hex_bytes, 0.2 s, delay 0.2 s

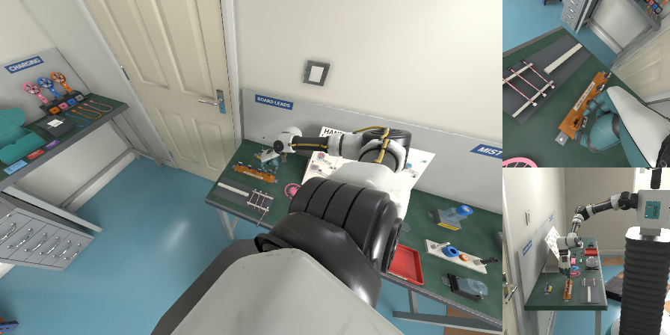R 91 670 500, 18 98 -12, -94 21 26, 16, tips 16 25 125, 15 69 125, 6 43 69, -10 41 62, -21 40 56. Base. Head -48 52. Camera 1540, 0 79 61, 100 0 0

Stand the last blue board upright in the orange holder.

7FC80680D718969862FC0800800800800800800800800800800800800800800800800800800800800
